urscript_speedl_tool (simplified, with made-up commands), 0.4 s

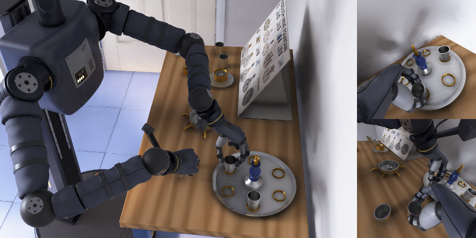R -35 1027 904, -17 90 40, 92 0 40, 30, tips 15 24 124, 24 69 125, 7 69 125, -10 41 58, -21 40 53. L 123 1033 926, -5 98 -21, -98 -1 18, 33, tips 15 -21 125, 24 -68 126, 7 -69 125, -10 -43 56, -22 -41 51. Base. Camera 1086, -3 68 74, 100 4 0

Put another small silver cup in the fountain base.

right: speedl(in_tool([0.027, 0.041, -0.135, -0.15, 0.00, 0.31]), a=5)
right: rq_move(214)
right: set_thumb([0.000, 0.000, 0.000])
right: set_index([0.000, 0.000, 0.000])
right: set_middle([0.000, 0.000, 0.000])
right: set_ring([-0.001, 0.003, -0.003])
right: set_little([-0.001, 0.001, -0.002])
left: speedl(in_tool([-0.010, 0.006, -0.066, 0.00, -0.01, -0.03]), a=5)
left: rq_move(125)
left: set_thumb([0.001, 0.017, 0.001])
left: set_index([0.000, -0.024, 0.000])
left: set_middle([0.000, -0.023, 0.000])
left: set_ring([0.000, 0.004, 0.009])
left: set_little([-0.001, 0.003, 0.008])
set_base([0.000, 0.000, 0.000])
